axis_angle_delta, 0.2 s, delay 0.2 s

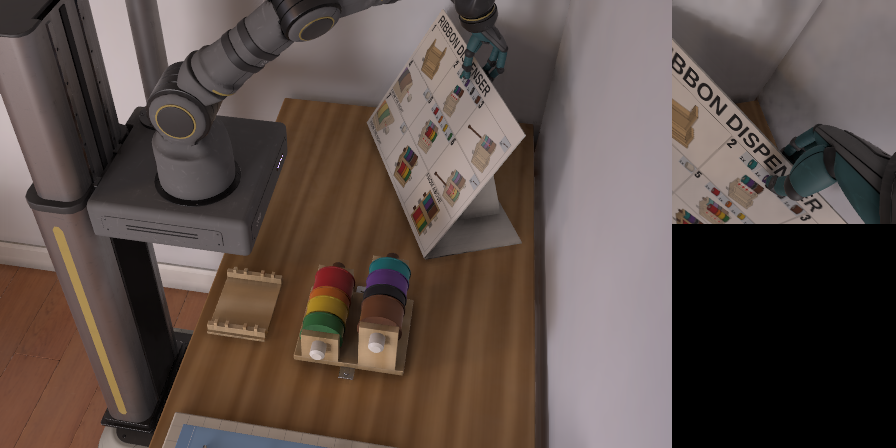R 513 273 231, -28 -12 -95, 88 37 -30, 15, tips 13 26 105, 17 52 106, 3 54 105. Base. Camera 481 -948 1024, -13 70 -70, 98 18 0

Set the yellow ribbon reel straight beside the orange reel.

position: 0.0 0.0 0.0; gripper: 0.0; thumb: 0.0 0.8 0.0; index: 0.0 -1.0 0.0; middle: 0.0 -0.8 0.0
base: 0.0 0.0 0.0
